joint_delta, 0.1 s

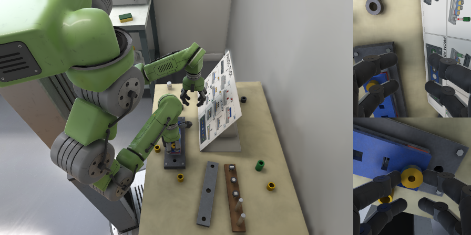R joints -39 -50 46 104 136 129 -96, 219 -72 83, -7 0 -100, -1 -100 0, 20, tips 18 -18 147, 18 18 147, -18 15 146, -18 -14 145. L joints -20 -26 53 87 118 150 -70, 389 85 149, 0 0 -100, 88 -48 0, 33, tips 19 25 147, 18 -24 146, -18 -24 147, -18 24 146. Torso joints 831. Base. Camera 113 -603 927, 17 62 -77, 94 -32 -5

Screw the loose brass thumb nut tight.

R500530453529513497756483t500518492i500473487m500479489r500521490 L500500500500500500500499i500500500m500500499r500500500 B500500500
